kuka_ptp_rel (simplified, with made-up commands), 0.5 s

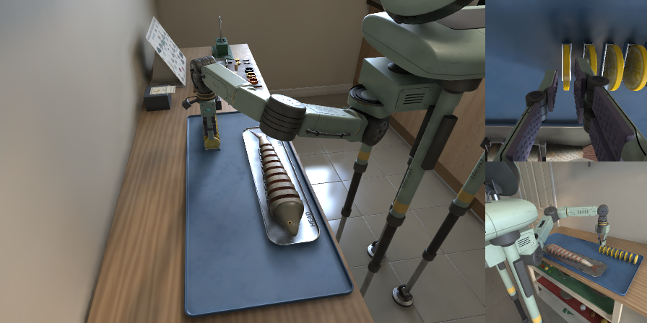R joints -30 112 88 95 68 90 -66, 712 -181 85, 0 0 -100, 0 -100 0, 18. Torso joints 563. Base. Camera 708 758 700, -9 -77 -63, -99 14 -2

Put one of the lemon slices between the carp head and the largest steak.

PTP_REL {A1 -0.04, A2 -0.19, A3 0.23, A4 0.45, A5 0.24, A6 -0.36, A7 -0.29}
GRIP(7.9)
